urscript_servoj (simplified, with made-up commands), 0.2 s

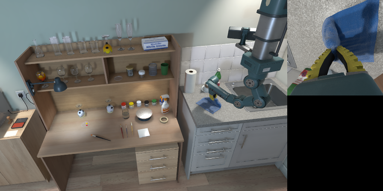R joints -25 -34 78 58 -14 -103 3, 347 41 974, 8 -22 -97, -33 92 -23, 2. Torso joints 418. Base. Camera -960 1007 2132, 79 -17 -58, -25 -97 -5
servoj([-0.4431, -0.5979, 1.3658, 1.0179, -0.2382, -1.7964, 0.0490])
rq_move(249)
set_torso([0.418])
set_base([0.000, 0.000, 0.0000])

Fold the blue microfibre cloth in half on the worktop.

servoj([-0.6053, -0.5730, 1.3216, 0.9745, -0.3517, -1.8063, 0.1937])
rq_move(248)
set_base([0.000, 0.000, -0.0001])
